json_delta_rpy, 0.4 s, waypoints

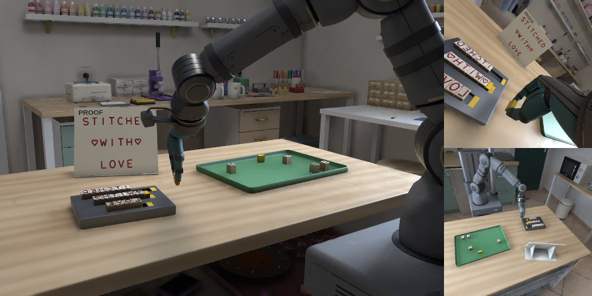R 447 269 70, -1 -1 -100, 95 -30 -1, 7, tips 13 24 104, 13 51 105, 6 37 53. Base. Camera -278 638 307, 82 -53 -22, -54 -84 1

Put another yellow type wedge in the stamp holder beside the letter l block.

{"arm": {"position": {"x": -7.5, "y": 62.0, "z": -4.0}, "rotation": {"roll": 0.6, "pitch": 0.2, "yaw": 9.6}, "grip": 0.00, "thumb": {"thumb_x": 1.6, "thumb_y": 13.5, "thumb_z": -3.9}, "index": {"index_x": 2.0, "index_y": -12.8, "index_z": -4.2}, "middle": {"middle_x": -0.1, "middle_y": 0.0, "middle_z": 0.6}}, "base": {"forward": 0.0, "left": 0.2, "turn_left": 0.0}}
